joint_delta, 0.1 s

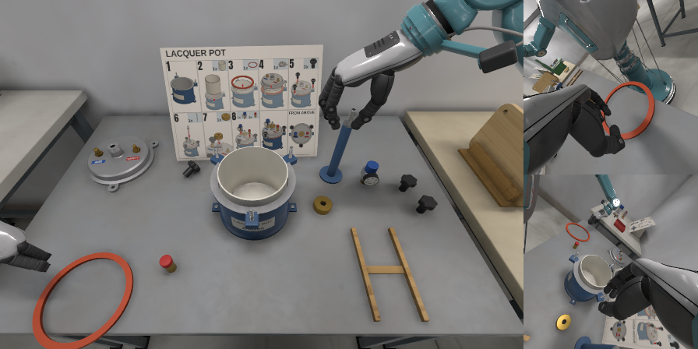R joints 86 40 -49 99 98 -88 -23, 502 -143 1033, 0 0 -100, 18 98 0, 18, tips 15 30 124, 21 63 125, 4 63 125. L joints 22 91 -30 102 124 -78 -105, 333 418 839, 0 0 -100, 30 96 0, 13, tips 17 -27 106, 17 -67 107, 6 -43 74. Torso joints 233. Base. Head 0 50. Camera 176 0 1283, 64 0 -77, 0 -100 0

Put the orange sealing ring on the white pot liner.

Rt500500500i500500500m500499500 L488475490474469494462501t500500500i500500500m500500501
